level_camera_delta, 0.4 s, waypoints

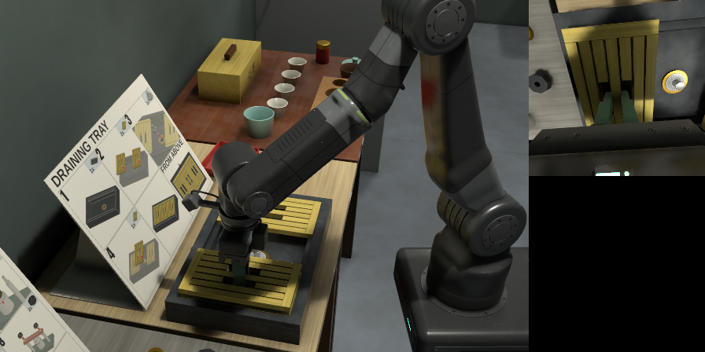R -38 792 864, 0 100 0, 23 0 97, 13. Camera 864, 0 56 83, 100 0 0

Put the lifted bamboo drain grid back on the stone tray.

R517483567502500497487
